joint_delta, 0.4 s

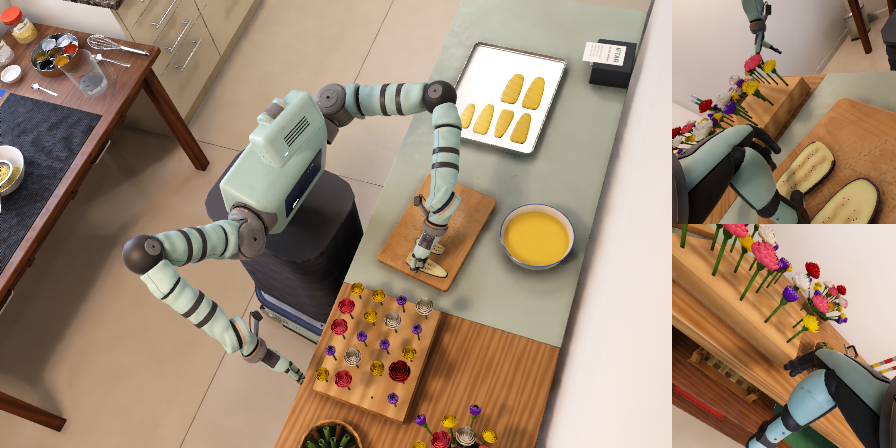R joints 44 147 -68 137 -58 10 172, 338 -452 57, -5 1 -100, 100 0 -5, 81, tips 13 -10 103, 18 89 104, 3 90 105. L joints 110 48 -92 95 136 -49 -23, 507 -13 46, 0 0 -100, 3 100 0, 35, tips 12 -7 93, 13 -72 94, 5 -37 62. Torso joints 151. Base. Camera 962 -657 1672, -39 33 -86, 84 51 -18

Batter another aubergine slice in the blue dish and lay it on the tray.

R496499502499500497502500 L497496490498499512489501t500500500i500500500m500500500 B500500500
